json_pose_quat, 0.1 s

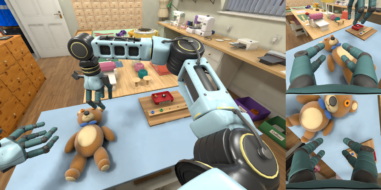R 497 -197 215, -4 -3 -100, 54 -84 0, 48, tips 19 -33 131, 19 32 131, -19 32 131, -19 -32 131. L 517 12 188, 39 -85 -34, -91 -42 0, 41, tips 19 29 131, 19 -29 131, -19 -29 131, -19 29 131. Base. Head -44 39. Camera 115 -59 553, 55 -54 -64, -70 -72 0
{"right": {"position": [0.497, -0.197, 0.215], "rotation": [0.009, 0.959, 0.282, -0.025], "gripper": 0.048, "thumb": [0.019, -0.033, 0.131], "index": [0.019, 0.032, 0.131], "middle": [-0.019, 0.032, 0.131], "ring": [-0.019, -0.032, 0.131]}, "left": {"position": [0.517, 0.012, 0.188], "rotation": [0.309, 0.689, -0.443, 0.483], "gripper": 0.041, "thumb": [0.019, 0.029, 0.131], "index": [0.019, -0.029, 0.131], "middle": [-0.019, -0.029, 0.131], "ring": [-0.019, 0.029, 0.131]}, "base": [0.000, 0.000, 0.000], "head": [-0.771, 0.689]}

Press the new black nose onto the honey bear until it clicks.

{"done": true}
